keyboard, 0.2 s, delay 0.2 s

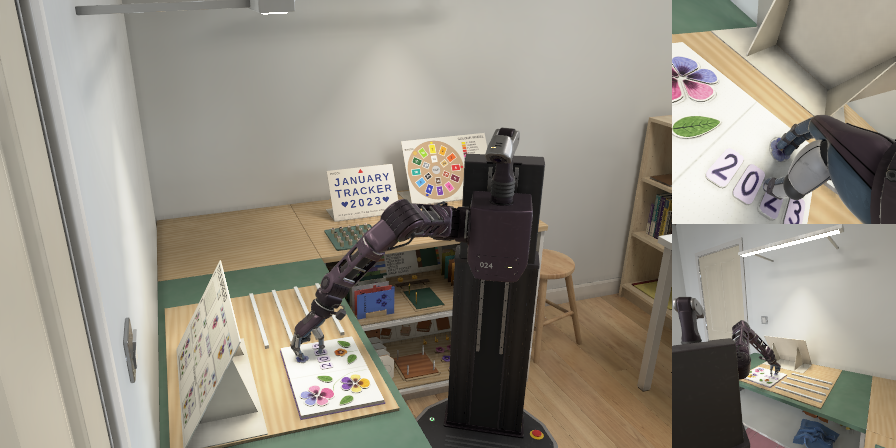R -96 981 1429, 11 99 -3, -97 10 -22, 39, tips 13 13 105, 20 65 106, 5 65 105, -9 34 55, -18 33 50. Base. Camera 1819, -1 39 92, 100 3 0

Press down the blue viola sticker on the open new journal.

> r7
